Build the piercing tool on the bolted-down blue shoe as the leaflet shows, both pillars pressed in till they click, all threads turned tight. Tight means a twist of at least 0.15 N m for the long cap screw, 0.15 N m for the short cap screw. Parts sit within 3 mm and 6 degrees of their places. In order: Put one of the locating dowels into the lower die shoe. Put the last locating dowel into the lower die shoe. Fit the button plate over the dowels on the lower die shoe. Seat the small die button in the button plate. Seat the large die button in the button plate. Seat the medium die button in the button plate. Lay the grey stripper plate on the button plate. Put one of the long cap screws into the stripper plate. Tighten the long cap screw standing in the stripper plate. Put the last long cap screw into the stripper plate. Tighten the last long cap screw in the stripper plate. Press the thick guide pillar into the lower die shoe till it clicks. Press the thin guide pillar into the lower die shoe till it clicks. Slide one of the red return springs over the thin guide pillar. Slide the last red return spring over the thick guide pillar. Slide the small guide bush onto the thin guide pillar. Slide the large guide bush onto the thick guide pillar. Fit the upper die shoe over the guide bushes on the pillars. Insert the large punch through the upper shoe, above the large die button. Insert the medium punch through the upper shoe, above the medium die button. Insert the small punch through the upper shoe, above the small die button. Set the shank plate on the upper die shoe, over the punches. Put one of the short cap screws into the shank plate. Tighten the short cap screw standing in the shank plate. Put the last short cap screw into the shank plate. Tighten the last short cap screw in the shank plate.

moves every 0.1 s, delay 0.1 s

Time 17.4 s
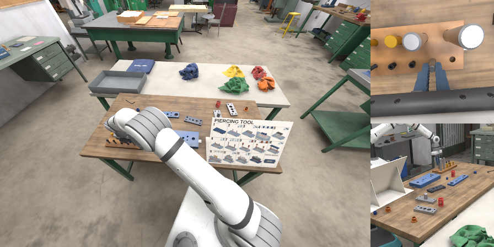C552 R418673349501599514600500491010e481564295

R537477507
R549487508
R555494509
R556497509
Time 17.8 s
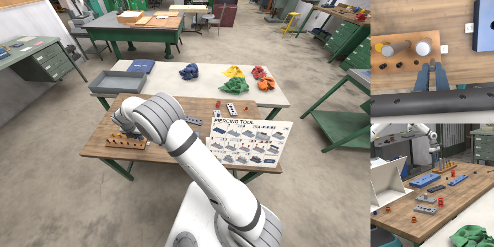C552 R435665352501599514600501491010e493551295

R555499509
R555500509
R556500509
R556500509
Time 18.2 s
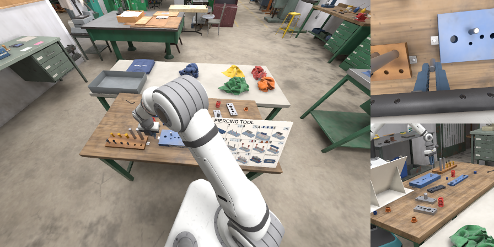C552 R459665356501599514600500491010e505543298

R555500509
R555500509
R555500510
R555501509
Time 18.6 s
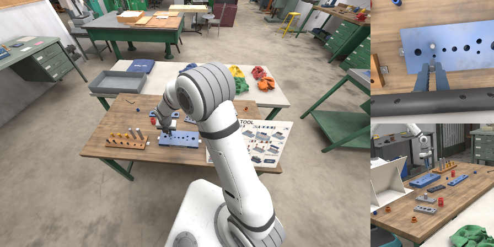C552 R483665360501599514600500491010e517538300

R552504509
R547508508
R533510505
R518511502
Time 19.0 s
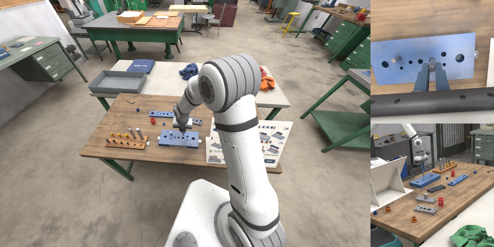C552 R504668364501599514600500491010e526537303

R506507501
hold
hold
hold
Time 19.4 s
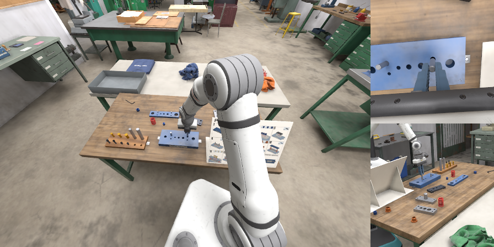C552 R507670364501599514600500491010e526538305

R500501500
R501503500
R501505500500500501500
R501506500
R500506500500499501500
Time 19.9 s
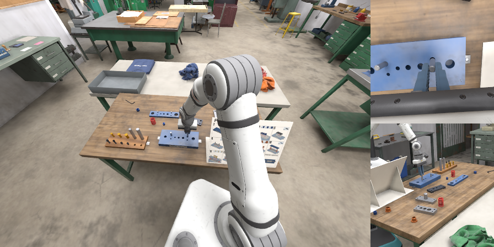C552 R507672364501599514600501491010e527539306

R500505500
R500505500
R500506500
R500507500
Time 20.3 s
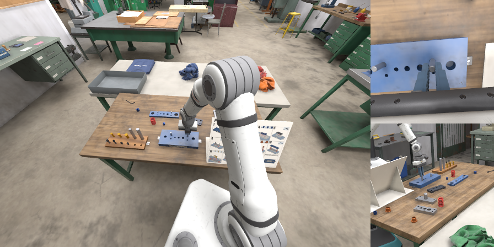C552 R507674364500599514600501492010e526540307

R500508500
R500509500
R500509500
R500510500
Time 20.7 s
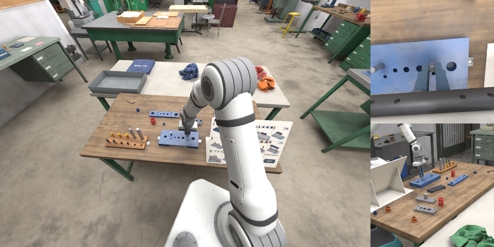C552 R507676365500599514600501492010e526541308

R500511500
R500511500
R500510500
R500510500
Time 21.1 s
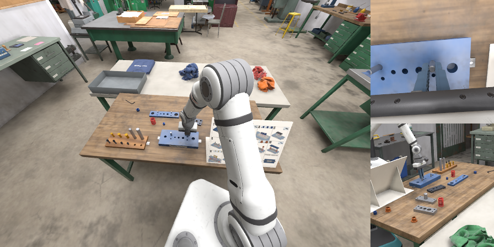C552 R507678365500599514600501492010e525543310

R500509500
hold
R500501501500500500500
hold
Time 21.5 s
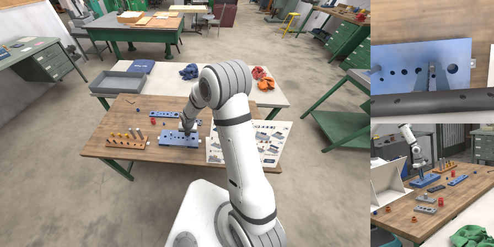C552 R507679365500599515600501492010e525543310

hold
R500501501500500500500
hold
hold
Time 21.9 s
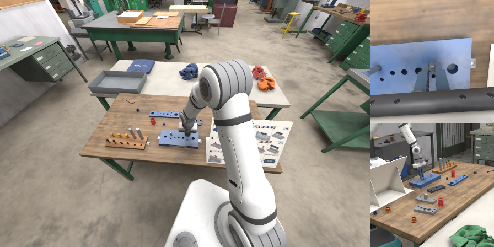C552 R507679364500599514600501492010e525543310

R500500500
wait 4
R500500500500500500511
hold
hold
hold
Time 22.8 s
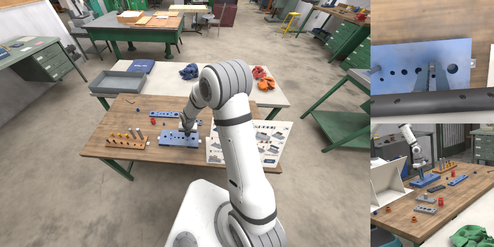C552 R507679364500599514600501492016e525543309

hold
hold
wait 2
R500491500
R501481502
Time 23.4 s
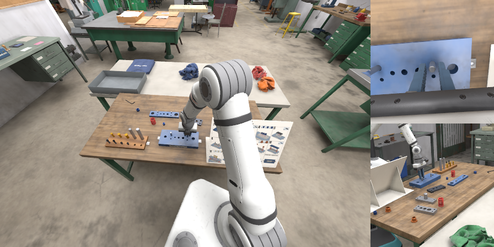C552 R507677364500599514600501492021e526542309

R509474511499500500500
R518474523
R525482534498499500500
R529492539498499500500
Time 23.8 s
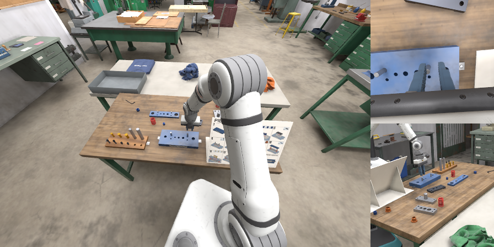C552 R513667373500599512600501492021e531539308

R532499542498499500500
R533502542499499500500
R533503541499499500500
R534503539499499500500
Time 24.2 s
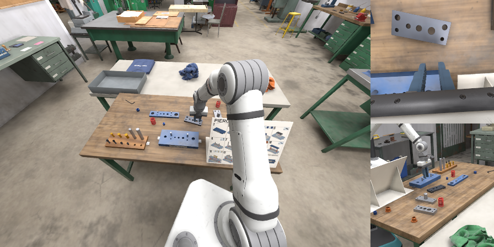C552 R527668391499600510600501494021e539547317

R538503536499499500500
R542503532499499500500
R544503528498499500500
R546503525
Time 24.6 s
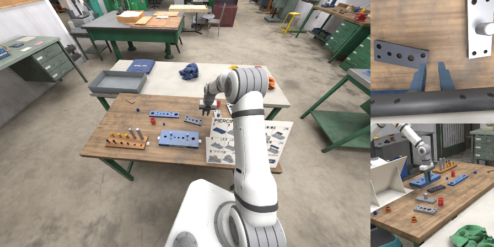C552 R545669405499600507600501495021e548556326

R548503521499499499500
R549503517499498499500
R550503514499498500500
R551503512499499500500
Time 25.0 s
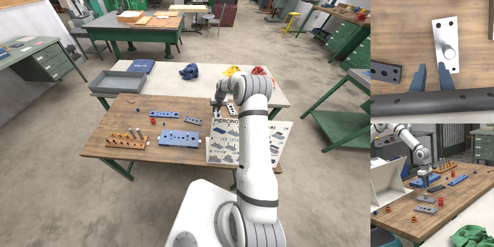C552 R566670413499600505600501498021e559564331

R552503510498499500500
R552502507
R553503505499499499500
R553502504499499499500
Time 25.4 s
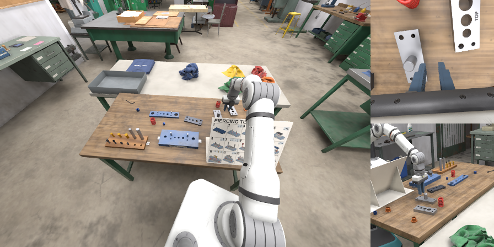C552 R589671416499600502600501499021e571573333

R550502503498499500500
R545502502499499500500
R533502500499499499500
R521501500
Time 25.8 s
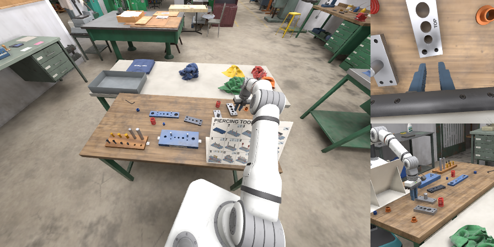C552 R607672417500600500600500501021e580581334

R509500500
R503500500
hold
hold
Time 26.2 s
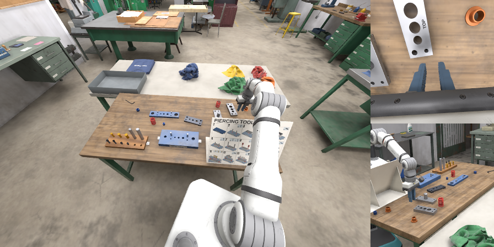C552 R610673417500600500600500501021e582583334

hold
B506500504
B516500511
B524500520
R499502502 B528501527
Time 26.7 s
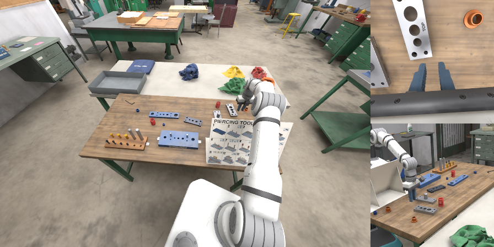C552 R610672417500600500600500501021e582583336

B528502529
B523503523
B513504512
R501499499
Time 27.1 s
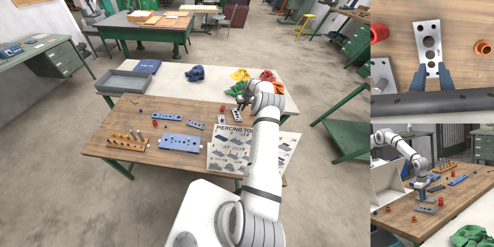C552 R610673417500600500600500501021e581583334

hold
hold
hold
hold
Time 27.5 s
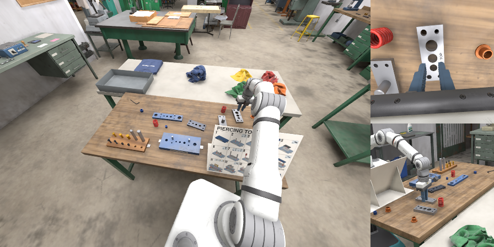C552 R610673417500600500600500501021e582583334

hold
R499505500500500500540 B500500500
R499512500500500500540
R499519500500500500540
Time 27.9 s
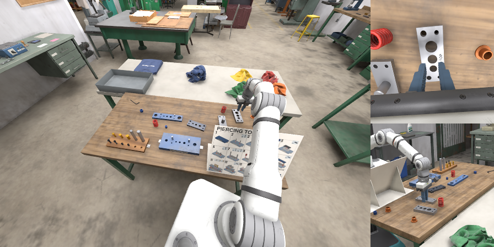C552 R610674417500600500600500501025e582584335

R498521499500500500540
R498516500500500500540
R499511500500500500535
R500505500
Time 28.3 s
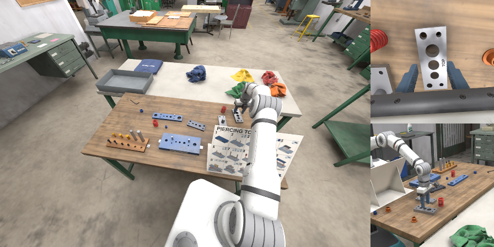C552 R609682417500600500600500501061e582588336

hold
hold
hold
R501504499
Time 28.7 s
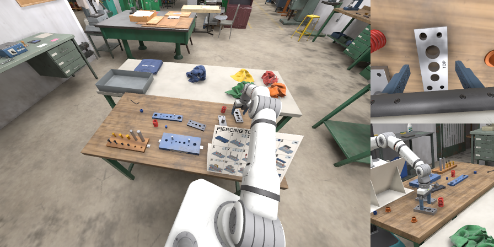C552 R609683417500600500600500501082e582589336

R502510498
R502513498
R501513498
R500512499
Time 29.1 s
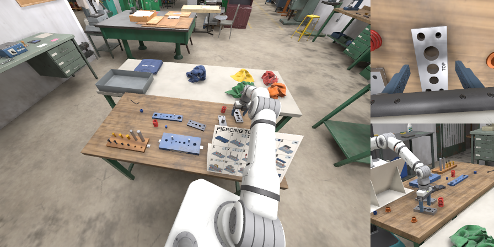C552 R610687417500600500600500501082e582591336

R500509499
R500505500
hold
hold
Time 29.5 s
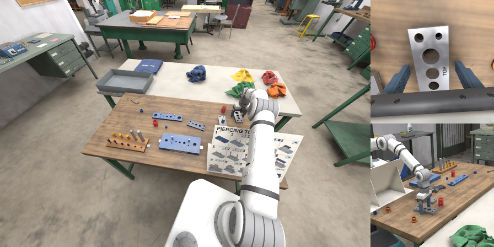C552 R610690417500600500600500501082e583593337

R500499500500500500460
R500499500500500500460
R500499500500500500460
R500500500500500500460
R500500500500500500460
